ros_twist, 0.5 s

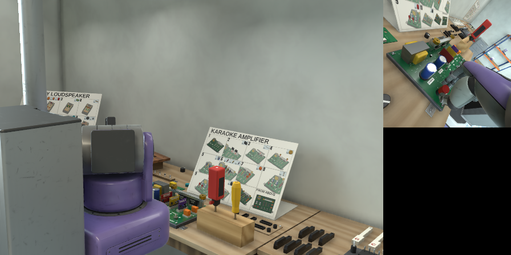R 482 461 54, -1 0 -100, 20 -98 0, 18, tips 15 29 122, 24 62 123, 6 63 123, -8 28 64, -17 31 56. Base. Camera -525 -779 646, 72 67 -21, 68 -73 3

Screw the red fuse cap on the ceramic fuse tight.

twist: {linear: {x: -0.001, y: 0.001, z: 0.000}, angular: {x: 0.00, y: 0.01, z: 2.02}}
gripper: {position: 0.027}
thumb: {thumb_x: 0.000, thumb_y: -0.004, thumb_z: 0.000}
index: {index_x: 0.000, index_y: 0.008, index_z: 0.000}
middle: {middle_x: 0.002, middle_y: 0.009, middle_z: 0.000}
ring: {ring_x: 0.001, ring_y: 0.003, ring_z: 0.023}
little: {little_x: -0.002, little_y: 0.001, little_z: 0.025}
cmd_vel: {linear: {x: 0.000, y: 0.000}, angular: {z: 0.000}}
